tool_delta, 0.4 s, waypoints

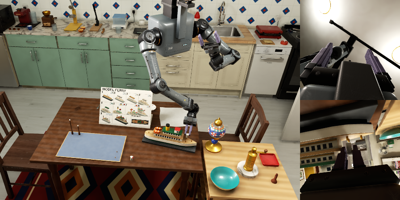R 291 1273 1445, -25 50 -83, 96 1 -29, 19. L 369 585 1590, -45 -88 -13, 84 -37 -40, 94. Base. Camera 1379, 1 56 83, 100 -1 0

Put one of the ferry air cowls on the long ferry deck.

R505499500500501499481 B500500500
